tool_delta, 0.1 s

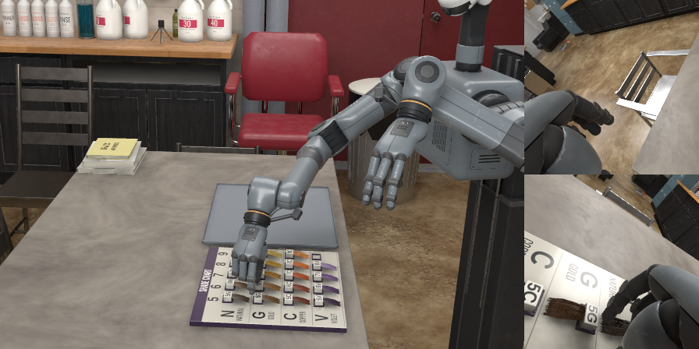R -4 828 1517, -1 100 -3, -36 -3 -93, 24, tips 17 17 123, 26 72 124, 6 44 74, -13 40 66. L 241 479 1244, 0 100 0, 54 0 84, 96, tips 17 13 122, 29 -106 123, 6 -107 125, -18 -107 121. Base. Camera 1633, 1 34 94, 100 -2 0

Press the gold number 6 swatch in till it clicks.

R498497517499500500497t500504501i500501500m500500500r500500500 L502497502500500500500 B500500500
